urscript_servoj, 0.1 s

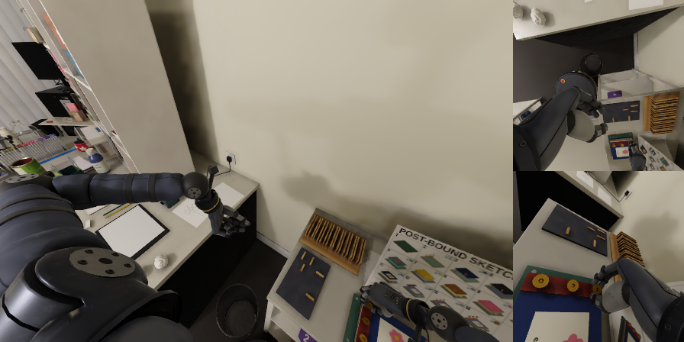R joints 47 54 -90 86 96 -23 -47, 457 -231 60, 0 0 -100, 47 88 -1, 13, tips 15 34 124, 24 61 125, 6 61 125, -10 43 56, -22 42 51. L joints 30 83 -48 132 83 -59 156, 388 235 305, 33 -81 -49, 19 -45 87, 17, tips 15 -31 125, 24 -62 126, 6 -63 125, -10 -40 66, -21 -39 60. Torso joints 867. Base. Camera 125 42 809, 67 37 -64, 48 -88 0
servoj([0.8193, 0.9369, -1.5772, 1.5037, 1.6757, -0.4012, -0.8263]) # right
rq_move(222) # right
set_thumb([0.015, 0.034, 0.124]) # right
set_index([0.024, 0.061, 0.125]) # right
set_middle([0.006, 0.061, 0.125]) # right
set_ring([-0.010, 0.043, 0.056]) # right
set_little([-0.022, 0.042, 0.051]) # right
servoj([0.5154, 1.4516, -0.8342, 2.2986, 1.4449, -1.0216, 2.7298]) # left
rq_move(211) # left
set_thumb([0.015, -0.031, 0.125]) # left
set_index([0.024, -0.062, 0.126]) # left
set_middle([0.006, -0.063, 0.125]) # left
set_ring([-0.010, -0.040, 0.066]) # left
set_little([-0.021, -0.039, 0.060]) # left
set_torso([0.867])
set_base([0.000, 0.000, 0.0000])

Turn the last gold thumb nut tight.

servoj([0.8052, 0.9599, -1.5964, 1.5718, 1.2794, -0.3066, -0.3048]) # right
rq_move(255) # right
set_thumb([0.018, 0.047, 0.119]) # right
set_index([0.022, 0.054, 0.122]) # right
set_middle([0.006, 0.052, 0.121]) # right
set_ring([-0.010, 0.042, 0.056]) # right
set_little([-0.022, 0.041, 0.051]) # right
servoj([0.5170, 1.4506, -0.8335, 2.3003, 1.4439, -1.0243, 2.7328]) # left
set_thumb([0.016, -0.032, 0.124]) # left
set_base([0.000, 0.000, -0.0001])
